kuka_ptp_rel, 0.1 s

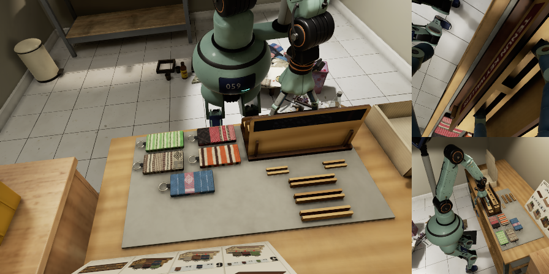R joints -19 17 131 -3 28 22, 314 117 72, -5 0 -100, 100 -1 -5, 131, tips 0 -69 146, 66 37 149, -65 37 149. Torso joints 285. Base. Camera 845 -143 612, -65 -1 -76, 9 99 -8

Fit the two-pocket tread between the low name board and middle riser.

GRIP(142.1)
SET_index({index_x -1.0, index_y 1.0, index_z 0.0})
SET_middle({middle_x -4.0, middle_y 2.0, middle_z -2.0})
